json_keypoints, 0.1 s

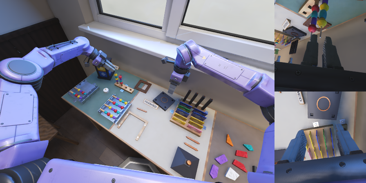R 521 -140 182, 0 0 -100, 91 -42 0, 60. L 654 240 164, 6 -67 -74, 100 9 0, 14. Base. Head 7 52. Camera 125 10 626, 61 8 -79, 12 -99 0
{"right": {"points": [521.3, -139.8, 302.1, 484.6, -122.7, 182.3, 556.9, -156.6, 181.9]}, "left": {"points": [646.7, 320.4, 252.8, 670.8, 241.7, 163.8, 636.5, 238.7, 163.8]}, "base": [0.0, 0.0, 0.000], "head": [0.123, 0.908]}

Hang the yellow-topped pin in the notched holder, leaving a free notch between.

{"right": {"points": [521.1, -139.9, 302.2, 484.4, -122.7, 182.4, 556.7, -156.7, 182.0]}, "left": {"points": [646.5, 320.2, 249.2, 670.7, 241.7, 160.1, 636.4, 238.7, 160.1]}, "head": [0.125, 0.908]}
